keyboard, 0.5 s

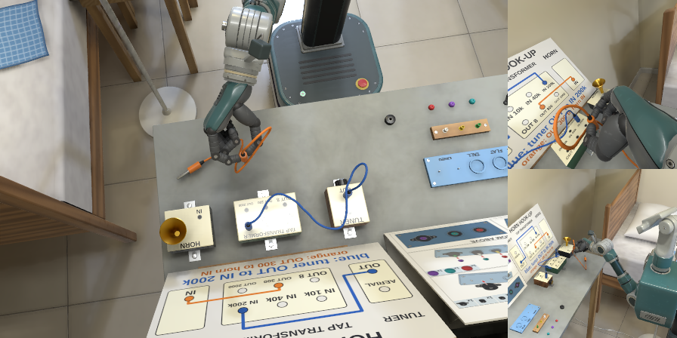R -41 700 222, 39 57 -72, -88 1 -47, 3, tips 17 33 106, 18 58 109, 6 44 65, -10 43 58, -21 41 52. Camera 835, -3 96 28, 100 3 0

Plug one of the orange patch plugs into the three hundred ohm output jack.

> d28 f4 s54 k1 x3
